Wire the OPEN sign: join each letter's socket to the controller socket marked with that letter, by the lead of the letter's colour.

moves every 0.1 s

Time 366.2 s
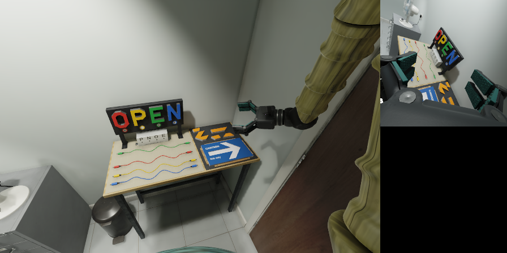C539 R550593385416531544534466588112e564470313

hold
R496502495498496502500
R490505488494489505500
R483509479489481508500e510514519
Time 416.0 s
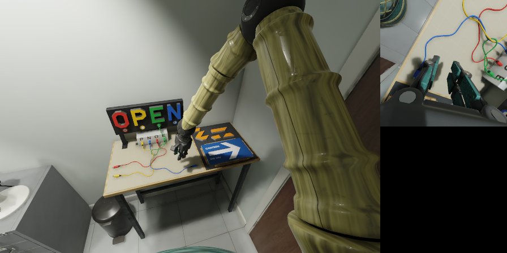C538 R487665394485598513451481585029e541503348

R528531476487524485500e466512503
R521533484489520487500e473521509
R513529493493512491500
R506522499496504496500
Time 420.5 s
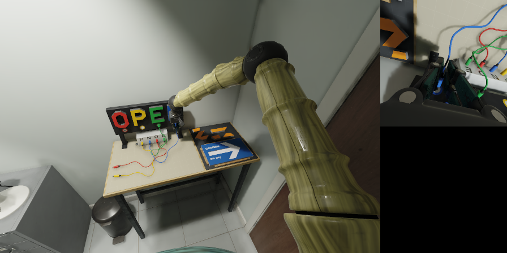C539 R476657446493596526403500474011e553532364

R498499506
R498498504
R499497503
R499494503
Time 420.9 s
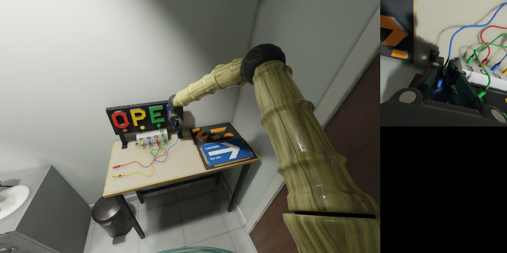C539 R476656448493596525403500474011e552533365

R499492504
R498491505
R497493506
R497497507
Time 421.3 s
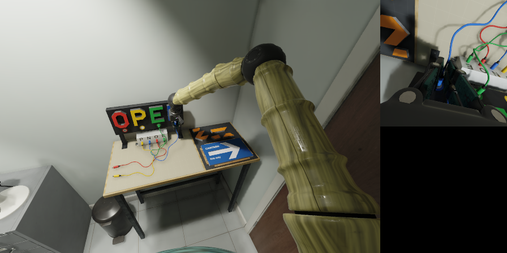C538 R476655448493597525403500475011e552533365

R497500508
R497500509
hold
R498499507
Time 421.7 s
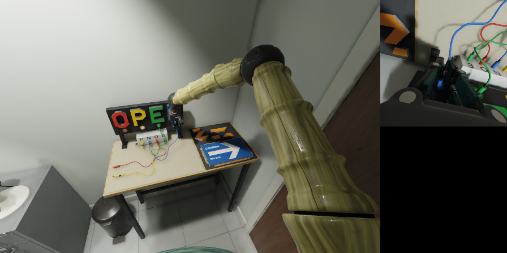C538 R475655450493597525403500475011e552534365

R499499503
R499500501
R499500499
R499499498
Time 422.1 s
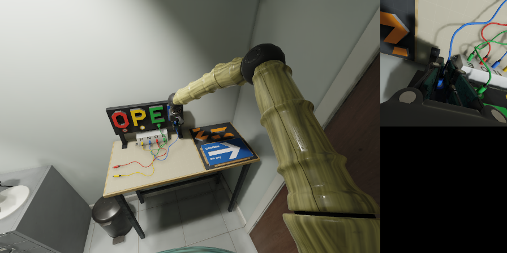C539 R476655449493596526403500475011e552533364

R499499498
hold
hold
R499499498500500500518
hold
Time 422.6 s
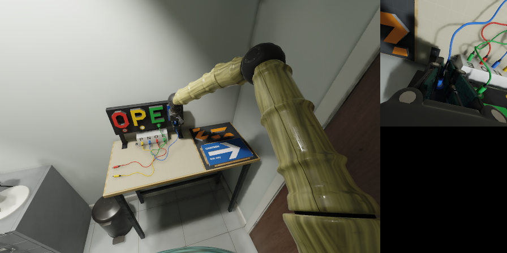C539 R476655449493596526403500475016e552532364

hold
hold
R501494496
R503483489e509485494
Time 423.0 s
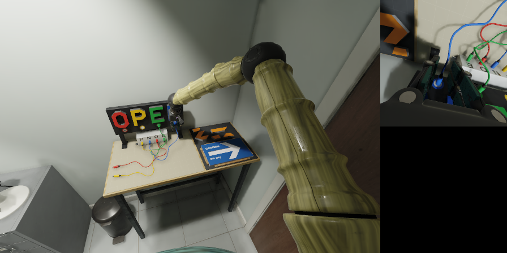C539 R476654448493596526403500475029e552531364

R499474478502497496500e501472488
R489470464505492490500
R476476457509487485500
R464490456510485481500e439466475
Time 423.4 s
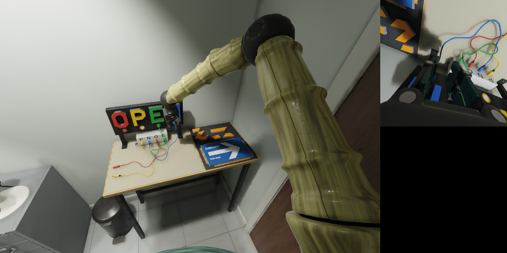C539 R471643435501594534408514464029e543514355

R457503457511483480500e437485481
R454510459511481480500e431493479
R455513460509479481500e429496475
R454515459506477483500e439502478
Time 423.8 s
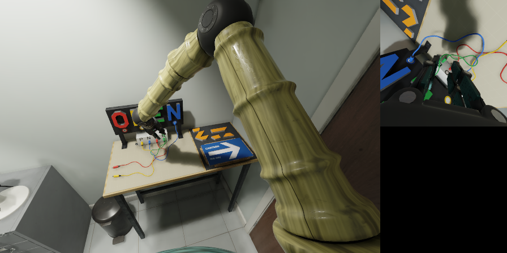C539 R452646416516585550430546445029e514509345

R453519458501475487500e467514496
R455522460494474491500e488520508
R458525463488474494500e497523513
R457526462482474496500e506530520
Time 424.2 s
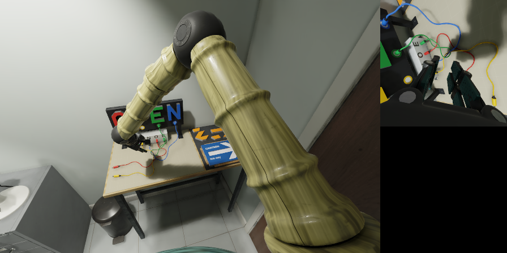C539 R432655398509586550464550421029e504517346

R456527461477474498500e514540528
R458530463474475500500e518553533
R463533468474478501500e515564532
R470535474477482501500e508567526
